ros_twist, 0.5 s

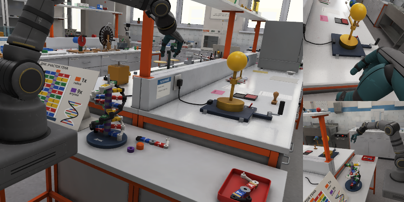R 543 -191 394, 23 37 -90, 83 -55 -2, 24, tips 13 14 105, 13 64 105, 5 37 62. Base. Camera -341 -646 487, 83 49 -27, 52 -85 7

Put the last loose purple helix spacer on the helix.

twist: {linear: {x: -0.023, y: 0.071, z: -0.259}, angular: {x: -0.01, y: 0.01, z: 0.61}}
gripper: {position: 0.024}
thumb: {thumb_x: 0.000, thumb_y: 0.000, thumb_z: 0.000}
index: {index_x: 0.000, index_y: 0.000, index_z: 0.000}
middle: {middle_x: 0.000, middle_y: 0.000, middle_z: 0.000}
cmd_vel: {linear: {x: 0.000, y: 0.000}, angular: {z: 0.000}}
